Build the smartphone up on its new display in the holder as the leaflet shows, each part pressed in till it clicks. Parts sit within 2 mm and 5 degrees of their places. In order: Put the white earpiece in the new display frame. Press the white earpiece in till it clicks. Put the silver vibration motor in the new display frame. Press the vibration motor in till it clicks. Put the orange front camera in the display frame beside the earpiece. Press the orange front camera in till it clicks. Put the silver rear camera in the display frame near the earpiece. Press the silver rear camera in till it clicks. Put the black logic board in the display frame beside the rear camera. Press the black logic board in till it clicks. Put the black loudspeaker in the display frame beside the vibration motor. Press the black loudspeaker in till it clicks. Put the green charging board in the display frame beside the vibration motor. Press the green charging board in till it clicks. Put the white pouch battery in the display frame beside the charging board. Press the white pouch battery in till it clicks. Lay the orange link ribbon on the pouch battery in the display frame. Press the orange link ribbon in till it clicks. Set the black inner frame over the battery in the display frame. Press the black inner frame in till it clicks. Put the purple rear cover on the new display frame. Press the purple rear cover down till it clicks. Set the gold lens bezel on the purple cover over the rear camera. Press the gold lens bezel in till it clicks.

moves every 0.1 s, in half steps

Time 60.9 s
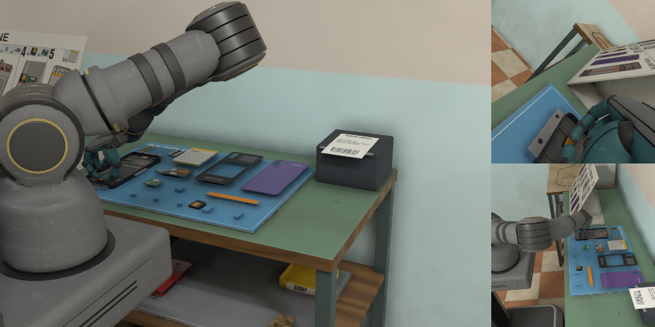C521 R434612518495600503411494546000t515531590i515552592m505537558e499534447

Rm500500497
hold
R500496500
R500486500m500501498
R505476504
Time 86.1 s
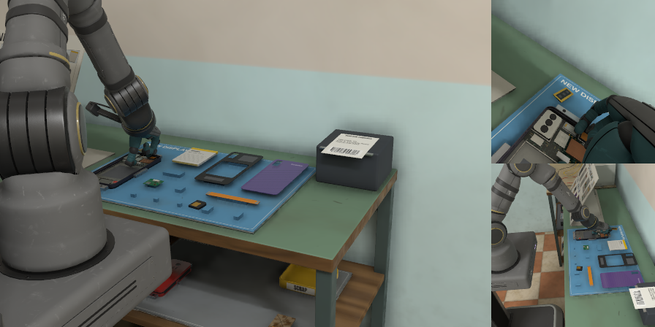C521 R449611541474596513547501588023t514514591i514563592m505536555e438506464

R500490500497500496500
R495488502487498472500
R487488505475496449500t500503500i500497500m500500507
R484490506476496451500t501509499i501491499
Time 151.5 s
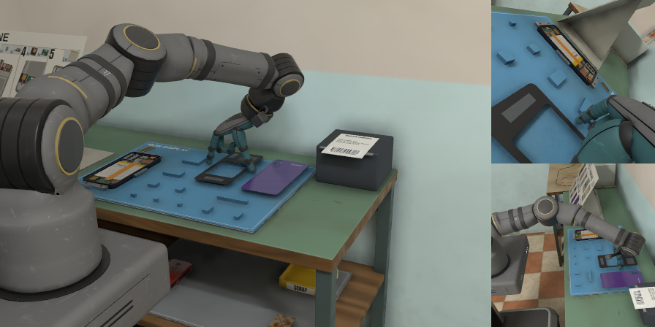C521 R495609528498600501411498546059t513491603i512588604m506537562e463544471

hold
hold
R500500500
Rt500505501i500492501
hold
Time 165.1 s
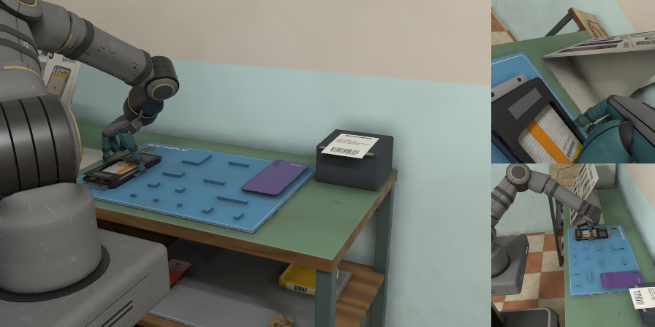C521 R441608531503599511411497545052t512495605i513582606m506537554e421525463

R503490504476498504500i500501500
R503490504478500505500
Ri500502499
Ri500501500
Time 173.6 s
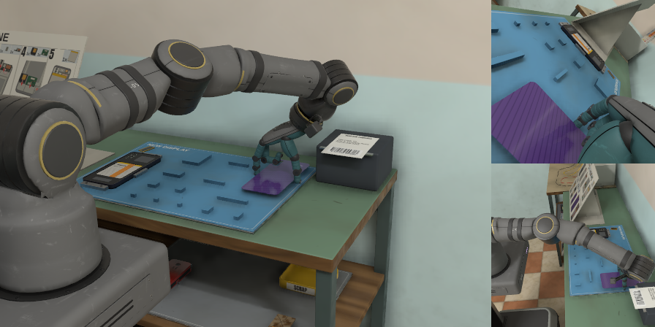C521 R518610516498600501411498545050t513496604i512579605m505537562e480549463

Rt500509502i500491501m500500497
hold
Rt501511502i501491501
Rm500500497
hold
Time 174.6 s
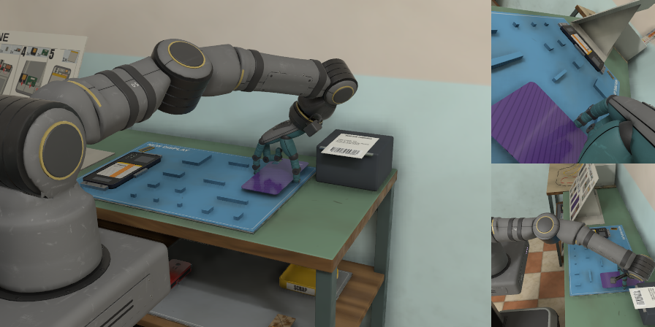C521 R518609516498600501411498545049t513497604i513579605m505537555e480549463

R484474501
R462472506
R427470514
R393474521501500498500
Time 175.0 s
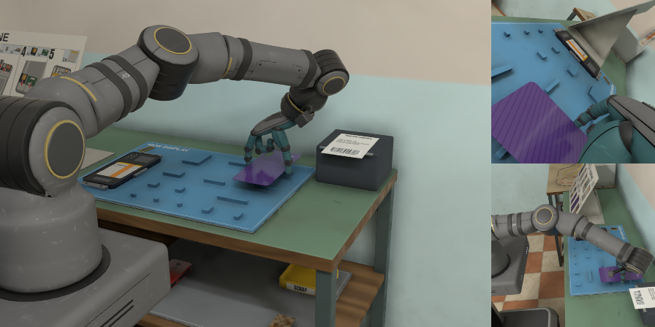C521 R512605517498600501411498545049t512497604i513579605m505538554e473543466

R369478525503500499500
R357484528e372444517
R355488527e380454506
R352490528501498498500e384460497
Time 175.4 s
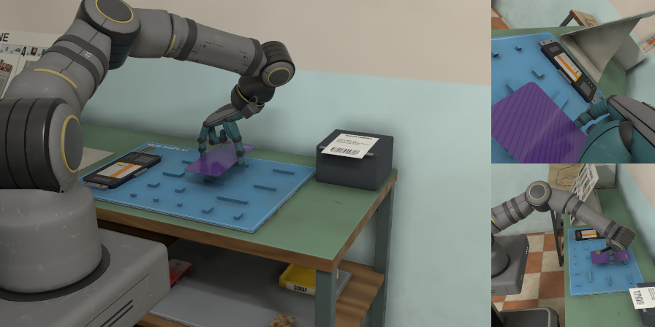C521 R491602521499600503411498546049t512497604i513579605m505538554e451532470

R352494528503498499500e391464487
R352496528
R357500528502500501500
R364500527t502510501
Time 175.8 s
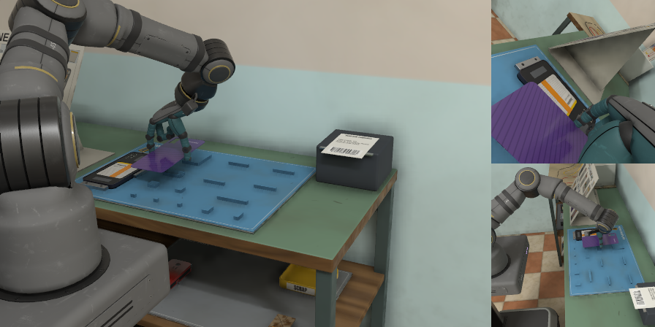C521 R462601527500600504411498545049t512497604i513579605m505538554e433526467

R381504524503500499500
R403506518
R432508512
R456508508t499509501
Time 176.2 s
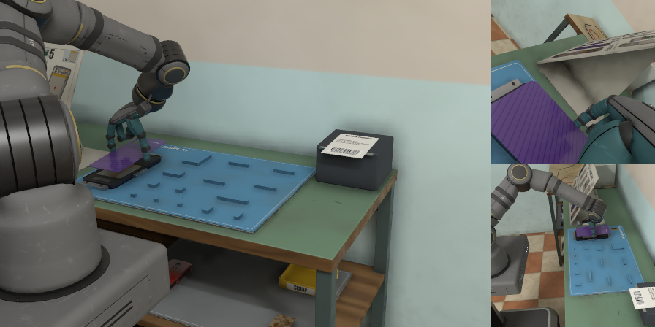C521 R444602531501600505411498545049t514497604i513579605m505538554e424524464

hold
R493502501
Re495506502
hold
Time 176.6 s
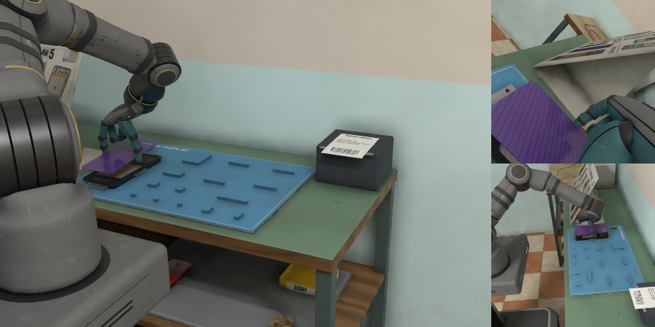C521 R441603531500600505411498545049t513497604i513579605m505538554e422524463

hold
R503500499
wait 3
R504500500
hold
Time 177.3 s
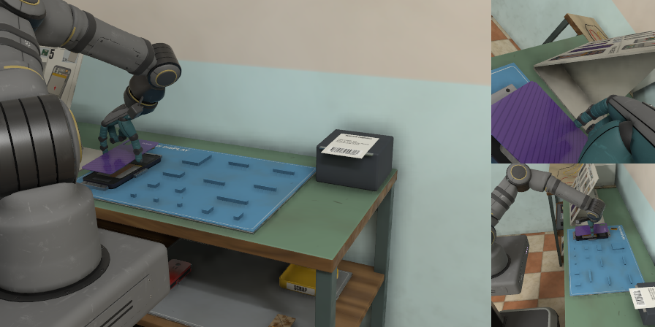C521 R441603531500600505411498545049t513497604i513579605m505538554e422525463

hold
hold
R501506498
R501514498499500497500
R501518498
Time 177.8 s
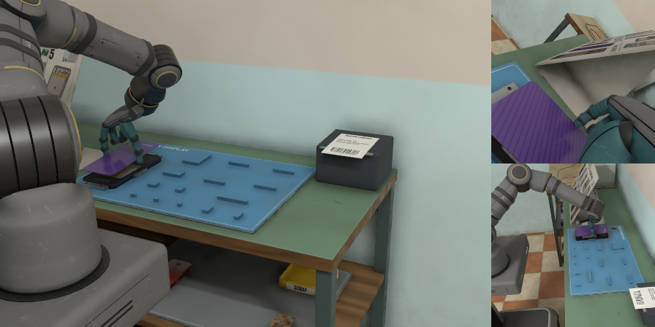C521 R441604531501600505411498545049t513497604i513579605m505538554e422525464

R501516498499500497500
R501512498
R503510499t500507501i500493500
Rt500502500i500498500
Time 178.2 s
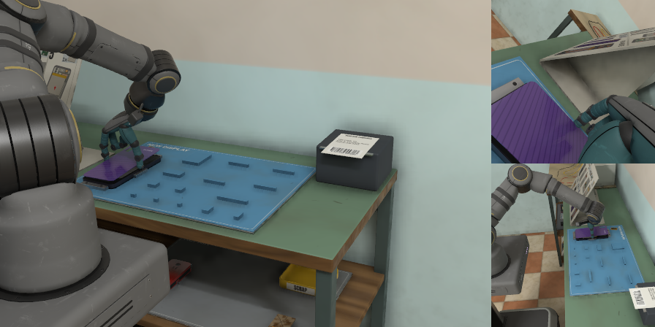C521 R441606531502600505411500545049t513497604i513579605m505538554e422527464

R502502501t500499500i500501500
Rt500499500
Rt500498500i500502500
Rt500498500i500502500
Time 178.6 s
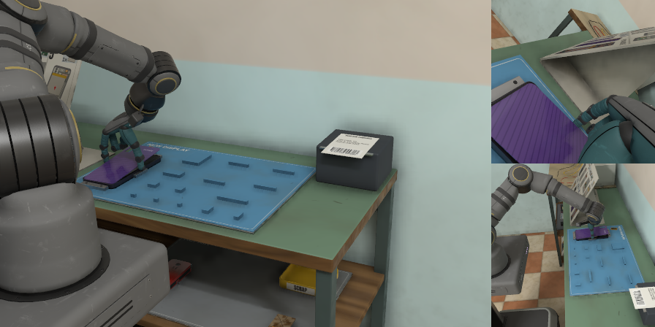C521 R441607531502600505411500545053t513494604i513581605m505538554e422527464

Rt500496500i500505500m500500501
Rt500498500m500499504
Rm500500505
Rm500500505
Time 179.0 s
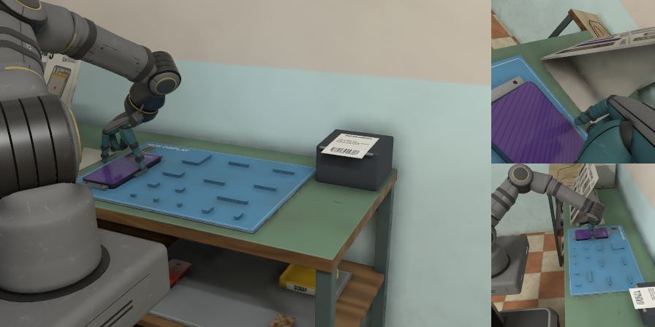C521 R441607531502600505411500545058t513491604i513586605m505537556e422527464

R501498498498500499500m500500505
R503494499495500502500m500499504
R502490501491500505500
hold
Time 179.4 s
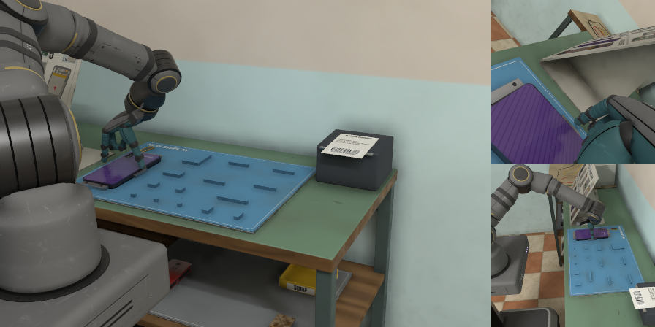C521 R441606531501600502411500545057t513492604i513586605m505537562e422527465

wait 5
Ri500501500
Rt500499500i500502499
Rt500498499i500503499
hold
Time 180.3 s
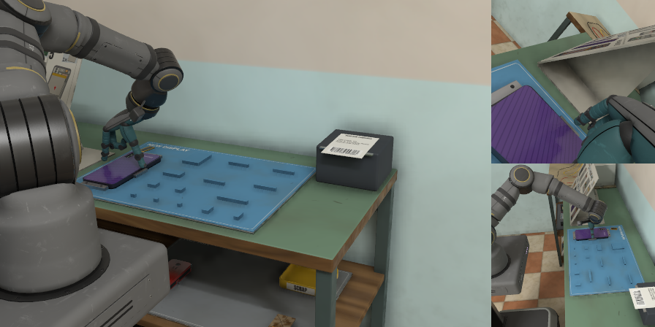C521 R441606531500600501411500545058t513490604i513586605m505537562e423527465

hold
hold
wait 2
Rt500507502i500495502
Rt500511499i500490498
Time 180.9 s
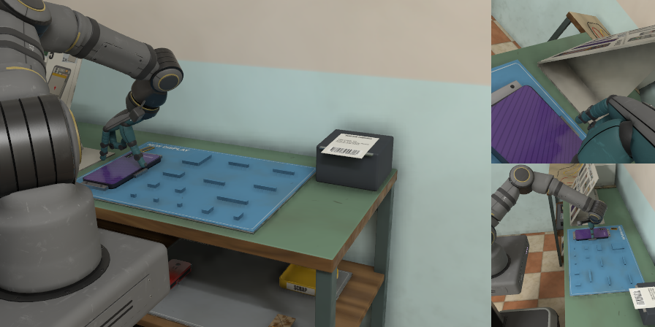C521 R441606531500600501411500545059t513490603i513588604m505537562e423527465

Rt500513495i500489496
Rt500510492i500489489
Ri500489488
Rt503497492i500490491
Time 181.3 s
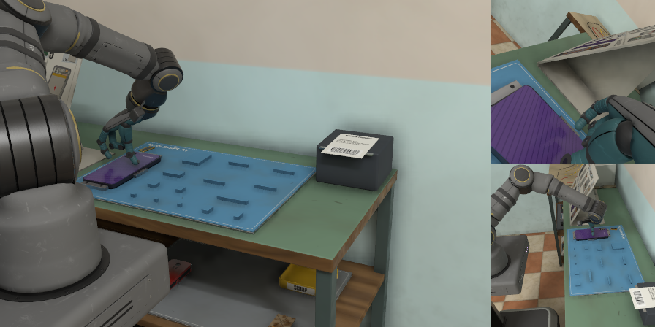C521 R441606531500600501411500545029t506513603i513571595m505538562e423527465

Ri500497496
Ri500498499
Rt500498489i500498500
Rt500502493i500498500
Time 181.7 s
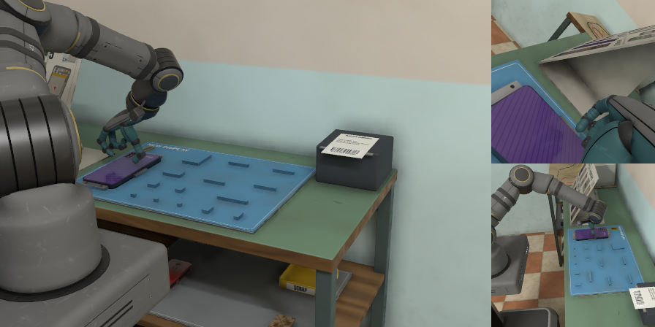C521 R441606531500600501411500545032t513507596i513567591m505537562e423527465

Rt500504496
Rt500505498
hold
Ri500497499
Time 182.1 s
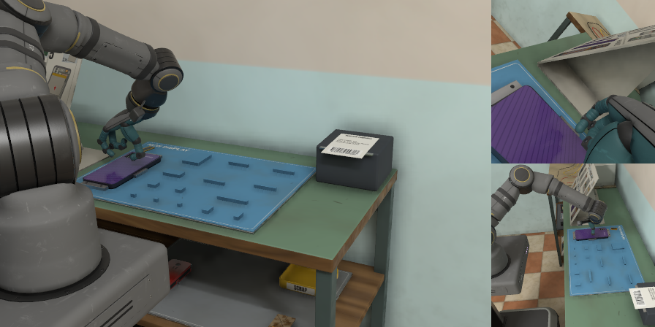C521 R441606531500600501411500545026t513512591i513565591m505537562e423527465

R503500499i500499500
R503506499497500501500i500501500
R504512502
R504516502i500501500
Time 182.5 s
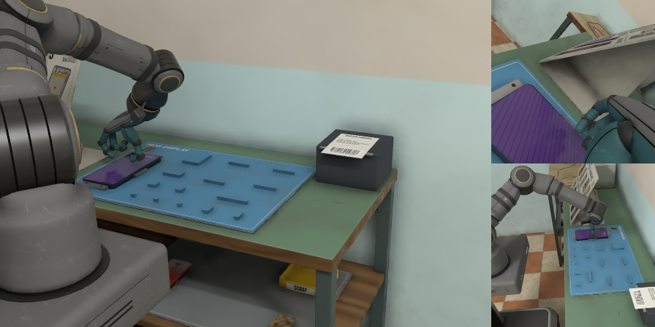C521 R441607531500600500411500545025t513513591i513565591m505537562e423528466

R504516502
R503512499
R501510498
R501508498
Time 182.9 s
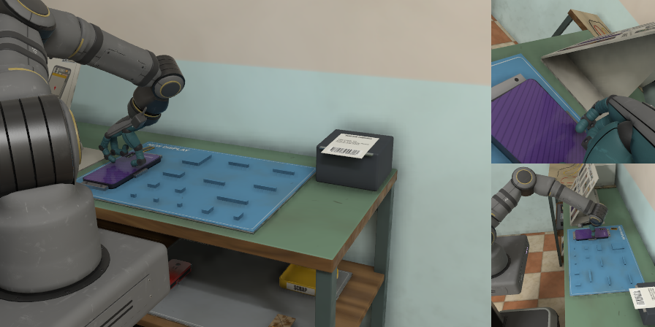C521 R442610531500600499411500545025t513513591i513565591m505537562e424529466

R501508498
hold
R502502501
hold
R504502502t500501500
hold
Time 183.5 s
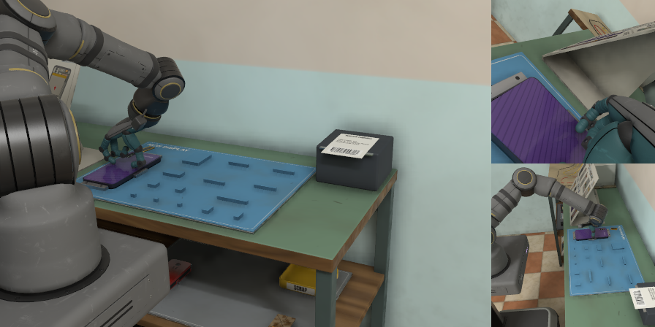C521 R442610532500600500411500545025t513513591i513565591m505537562e424530467

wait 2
R502504501
R502508501i499500501
R502514501
R503518499
R503520499
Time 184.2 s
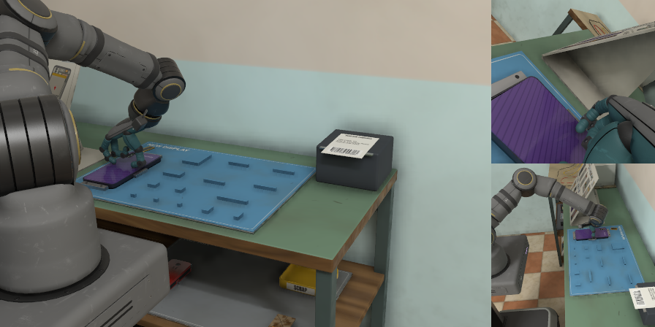C521 R442610532500600500411500545024t513514590i513565591m505537562e424530467

R503520499
Ri499500502
Rt501499501
hold
Ri500500503
Ri499500503
hold
Rt500498501
hold
R503518499i499501503
R503512499
R503506499t501499501i499501503
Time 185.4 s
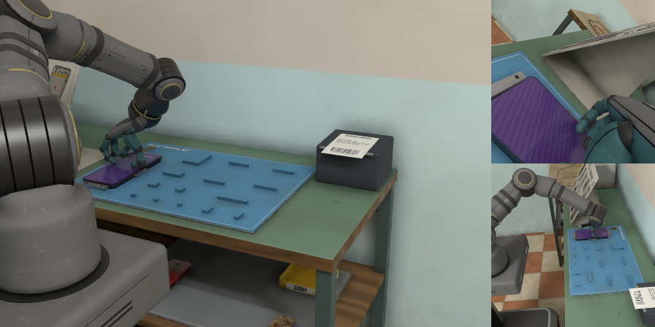C521 R442610532499600500411499545024t513514590i513564591m505537562e424530467

R503502499
R503500499t501499501i499502503
R503502499
Rt499500500
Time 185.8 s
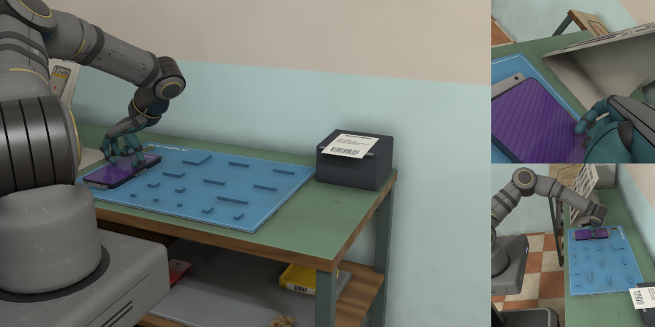C521 R442610532499600500411499545025t513513591i513564593m505537562e424530467

Ri499502501
hold
R503504499498502499500t500501499
Ri499502500
hold
R503508499i500502500
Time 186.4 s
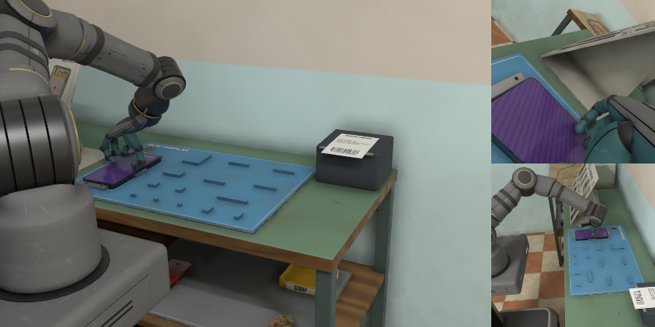C521 R442610532499600499411500546025t513514590i513565592m505537562e424530467

R503512499
R503518499i500502500
R503522499501500498500
R503522499
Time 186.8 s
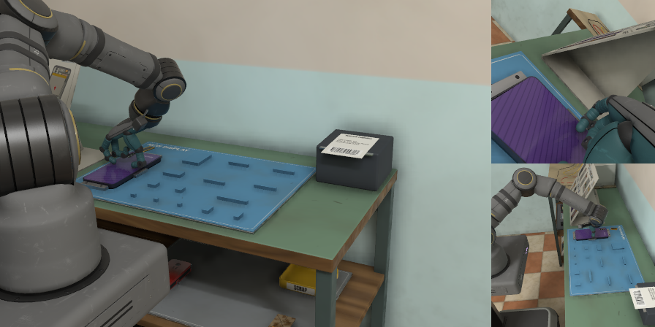C521 R442611532499600500411499546024t513514590i513566590m505537562e424530467

Rt500499501
R502522501t500500501
Rt500504500i500496500m500500499
Rt501507499i501492499m500500497
Rt501509499i501491499
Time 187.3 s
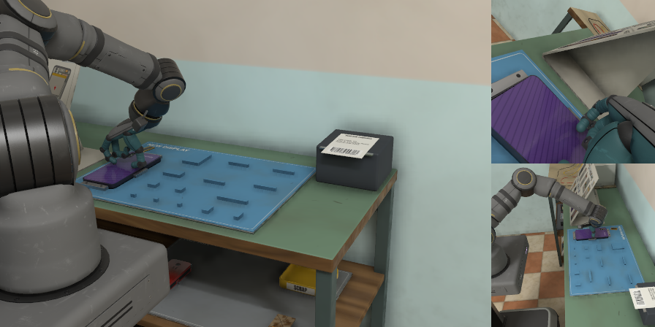C521 R442611531500600500411500546022t513516589i514564589m505537561e424530467

Rt501507500m500500497
Rt500504501i500498501m500500497
Rt500501501i500502502
Rt500499501i499504502m500500497
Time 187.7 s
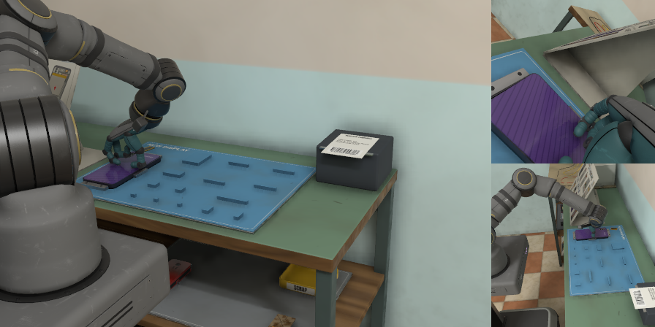C521 R443611531501600500411501546016t514519588i515557589m505537557e424530467

R497514501t500498502i499505502
R497508501t500497502i499506502m500500499
R497502501t500497502m500500501
R500498500t500497502m500500502
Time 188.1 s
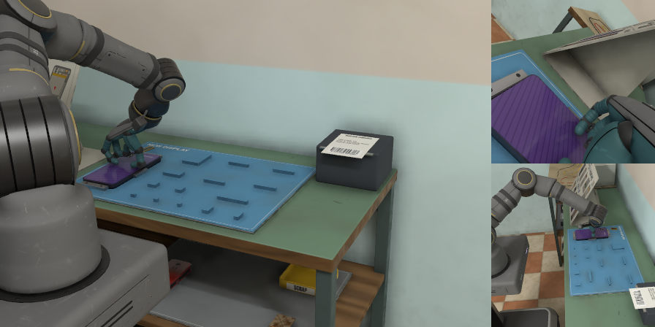C521 R442611532500600500411500546020t513517589i514561589m505537556e424530467

R500496500m500500503
Ri499503502m500500503
hold
R503500499500502500500m500500502
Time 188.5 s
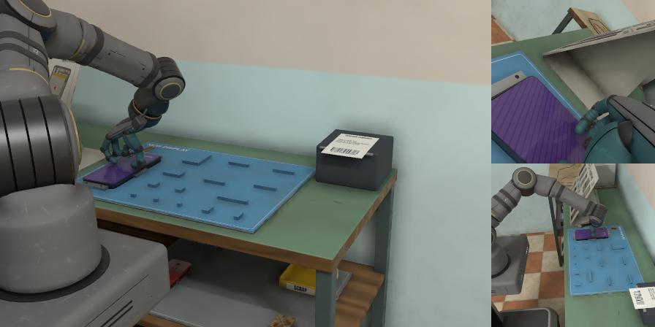C521 R442610532500600500411500546022t513515590i514563591m505537559e424530467

R503500499500504500500t500498500i500502501m500500503
R503502499500506500500
Rt500499500i500502501
hold
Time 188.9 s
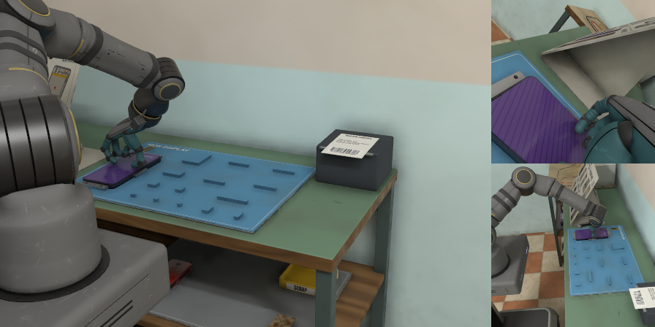C521 R442610531500600500412500548024t514514590i514564591m505537562e424529466

Ri499503501
R502500501
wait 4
R501508498
R501516498500502500500
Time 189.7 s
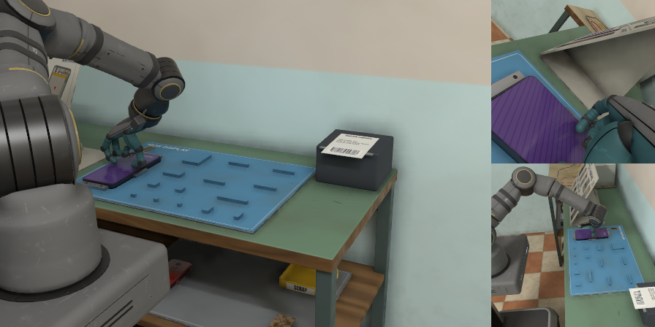C521 R442610532500600500412500548025t514514590i513565591m505537562e424529466

R501522498
R503524499
R501524498
R500524500t500499501i499500502
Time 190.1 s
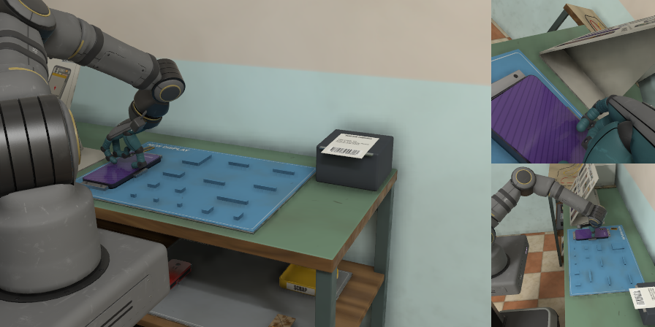C521 R442611531500600501413499549024t513515590i513566590m505537562e424529466

R500524500
hold
Ri499500503
hold
Rt500498501i499499503
Ri499499504
hold
R503520499
R503504499
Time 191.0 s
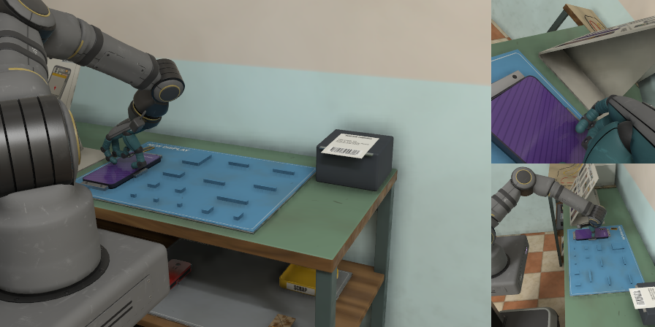C521 R442611532500600501413499549025t513513590i513565591m505537562e424529466

R504486500t499500501
R505470509498504499500i499501503
R509460524500508500500t500501500
R513462557501514503500i500500498
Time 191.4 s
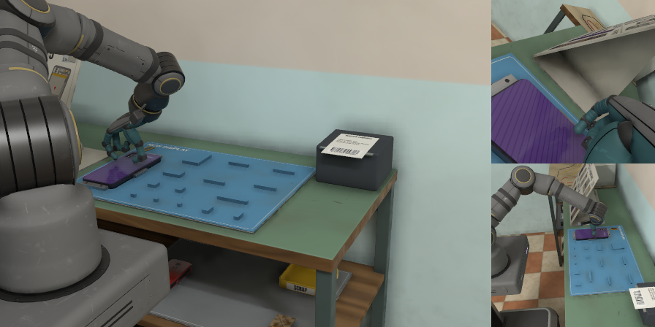C521 R442607533500600500414500551026t513513591i513565594m505537562e424528466

R519472586503518504500t501503499i500504497
R521488610505522504500t501505500i501498498
R523500615505524504500t501504500i501494499
R522510603505524504500i500495500
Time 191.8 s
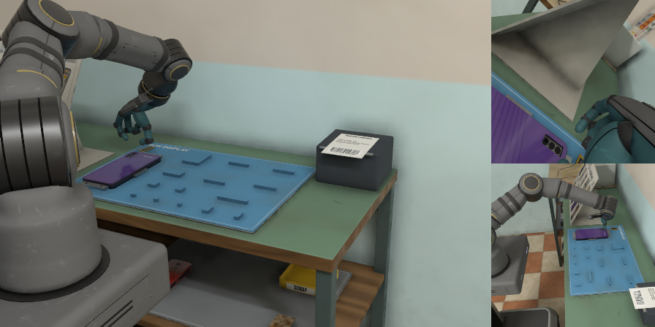C521 R446603550498600501420498561021t514517591i514564592m505537562e433535471

R518516584505522504500t500502500i500495500
R511516556506518505500i500496500
R508516535505514503500
R506510516504508502500t500501500i500499500
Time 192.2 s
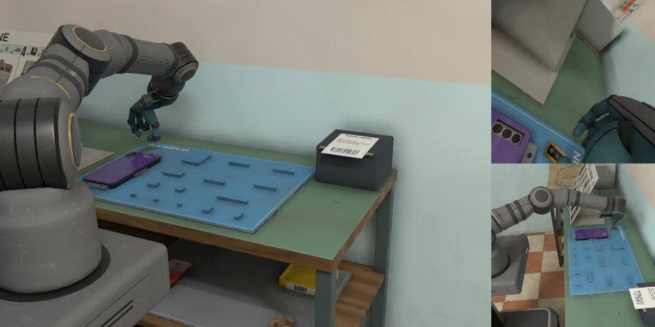C521 R448606562496600503428495569016t514519591i514558592m505537562e441545474

R504506506t500501499i500497499
Rt500501500i500499500
Rt500501499i500498499
Rt501501500i500501500
hold
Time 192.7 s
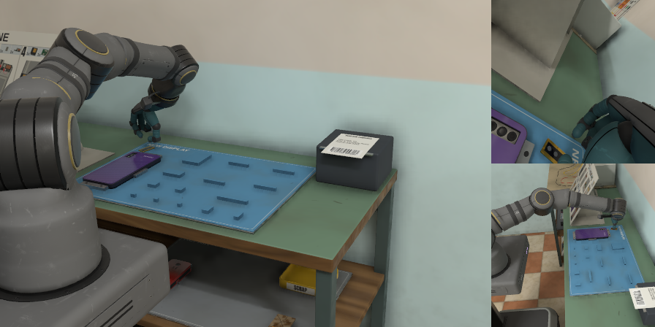C521 R448607563496600504429494570014t514521590i514557591m505537562e442545474

hold
R496494476500494500500t499494500i499506500
R491490449499486497500t499493501i499507500
R480490407497478496500t499494500i499506500e427432477
R475496380495470496500
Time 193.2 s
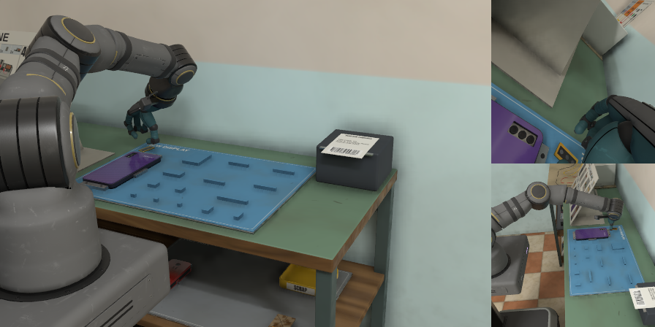C521 R447606558496600504426495567022t514516591i514563591m505537562e436539472

R472502372495466496500
R475506384495466496500
R481508414495472496500
R490510442495478496500
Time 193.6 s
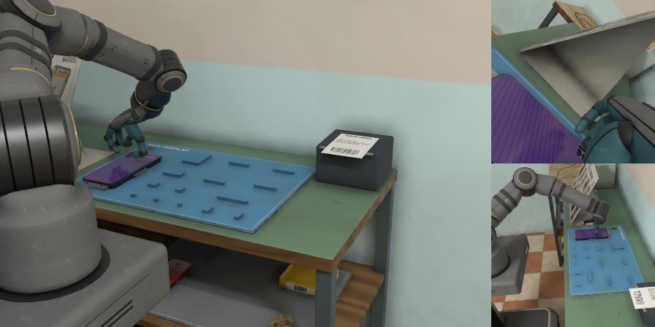C521 R442607535499600502414498550024t513514590i513565591m505537562e425529466

R497508470
hold
hold
hold
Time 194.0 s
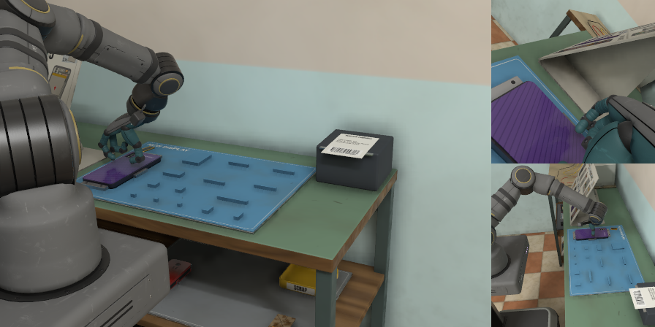C521 R441608532500600500411500545024t513514590i513565591m505537562e424528466

hold
R503506499
R503512499500498500500
R501514498
R501512498
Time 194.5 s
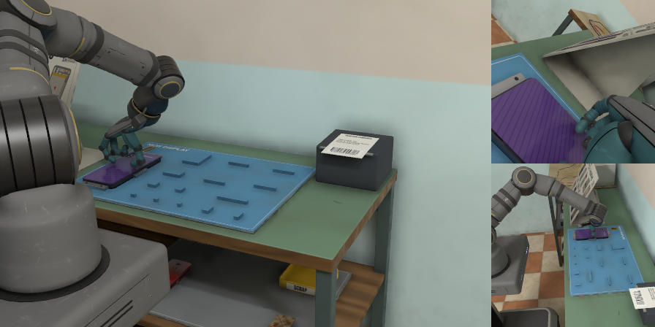C521 R442610532500600500411500545024t513514590i513565591m505537562e424529466

hold
R503504499
hold
R503502499498496499500
Ri500501501
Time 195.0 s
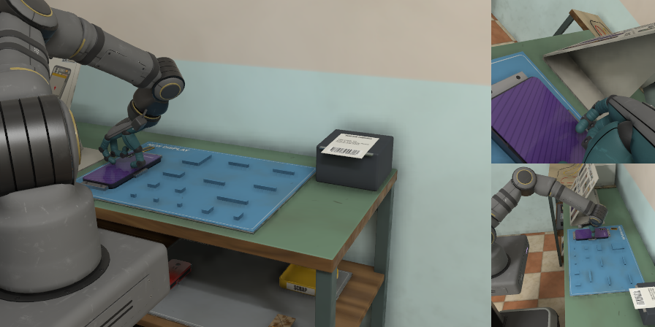C521 R442610531500600500410500544024t513514590i513565591m505537562e425529466

R501502498500494500500
hold
hold
R500500500
R500496500
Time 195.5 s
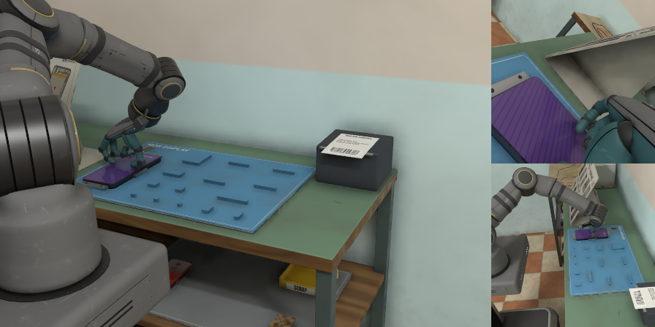C521 R442610532500600500409500542024t513514590i513565591m505537562e425529467

R502494501t500499500
R503492499i500501501
R503494499
hold
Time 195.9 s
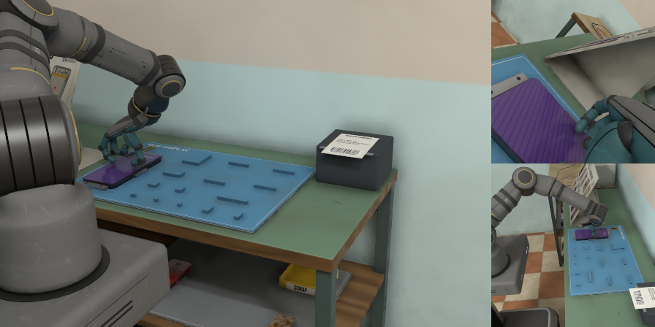C521 R442609532500600500409500542025t514513590i513565591m505537562e425529466

Ri500499499
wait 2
R501500498497504501500
R501502498497508501500
R501506498
R500508500
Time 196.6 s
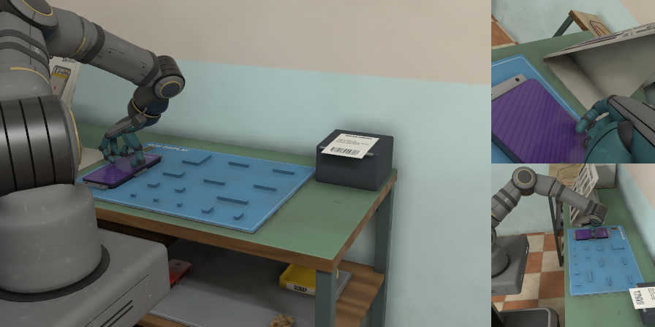C521 R442610531500600499411500545025t514513590i513565591m505537562e425529466

hold
hold
Ri500501501
R503502499500502500500t500501500
hold
